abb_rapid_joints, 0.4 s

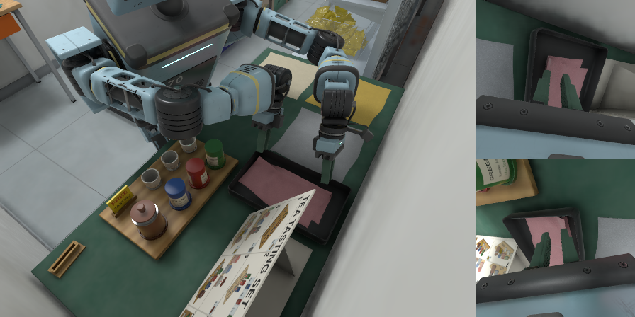R joints 125 -10 -103 87 86 -102 81, 434 52 69, 21 -40 -89, -22 87 -44, 18. L joints 102 32 -72 89 70 -67 -110, 638 107 69, 36 -35 -86, 21 -87 44, 18. Torso joints 369. Base. Camera 833 -352 729, -49 38 -78, 65 76 -4
T_ROB_R: MoveAbsJ [124.8,-10.0,-102.6,87.4,86.0,-102.1,80.6], vmax, fine, tool0;
T_ROB_R: g_MoveTo 18.3;
T_ROB_L: MoveAbsJ [102.0,32.4,-72.3,88.6,70.3,-67.4,-109.7], vmax, fine, tool0;
T_ROB_L: g_MoveTo 18.4;
Set_torso [368.8];
Set_base [0.0,0.0,0.0];

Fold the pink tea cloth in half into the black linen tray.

T_ROB_R: MoveAbsJ [127.7,-12.3,-98.6,85.7,89.0,-105.8,80.5], vmax, fine, tool0;
T_ROB_L: MoveAbsJ [105.3,36.3,-71.7,93.8,73.6,-70.5,-108.0], vmax, fine, tool0;
Set_base [0.3,-0.1,0.0];
